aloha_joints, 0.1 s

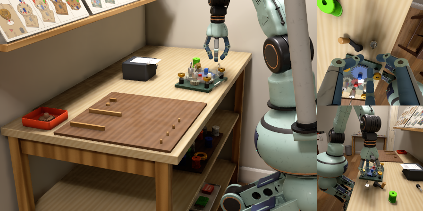R joints 55 22 101 12 51 138, 272 -394 83, 0 1 -100, -94 34 1, 36, tips 0 -26 147, 23 13 146, -22 13 147. Torso joints 155. Base. Camera -100 1387 554, 32 -88 -36, -94 -33 -1
[0.952, 0.390, 1.768, 0.210, 0.889, 2.406, 0.25, 0.000, -0.026, 0.147, 0.023, 0.013, 0.146, -0.022, 0.013, 0.147, 0.155, 0.000, 0.000, 0.000]

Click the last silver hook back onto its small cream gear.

[0.986, 0.448, 1.713, 0.208, 0.881, 2.374, 0.25, 0.000, -0.026, 0.147, 0.023, 0.013, 0.146, -0.022, 0.013, 0.146, 0.155, 0.000, 0.000, 0.000]
